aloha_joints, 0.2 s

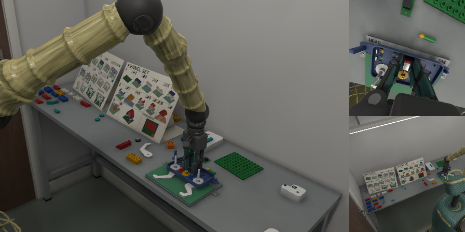R joints 151 49 -21 104 -48 -36 14, 558 -672 50, 0 0 -100, -32 -95 0, 29. Torso joints 634. Base. Camera -466 -1082 781, 81 40 -43, 45 -89 3
[2.639, 0.850, -0.373, 1.823, -0.844, -0.626, 0.246, 0.25, 0.634, 0.000, 0.000, 0.000]

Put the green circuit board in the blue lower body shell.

[2.646, 0.845, -0.376, 1.824, -0.835, -0.632, 0.254, 0.31, 0.635, 0.000, 0.000, 0.000]
